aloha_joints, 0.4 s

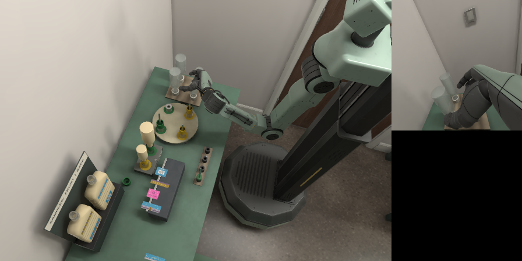R joints -14 4 126 -57 -95 112, 580 -83 194, 78 -20 -60, -24 -97 1, 52, tips 20 7 148, 20 105 150, 8 53 89, -14 49 79. Torso joints 574. Base. Camera 375 775 1361, 7 -46 -88, -97 -25 5
[-0.243, 0.066, 2.204, -0.991, -1.658, 1.958, 0.45, 0.020, 0.007, 0.148, 0.020, 0.105, 0.150, 0.008, 0.053, 0.089, -0.014, 0.049, 0.079, 0.574, 0.000, 0.000, 0.000]

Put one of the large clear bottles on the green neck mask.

[-0.196, 0.104, 2.131, -1.005, -1.628, 2.012, 0.46, 0.020, 0.007, 0.148, 0.020, 0.104, 0.150, 0.008, 0.053, 0.089, -0.014, 0.049, 0.078, 0.574, 0.000, 0.000, 0.000]
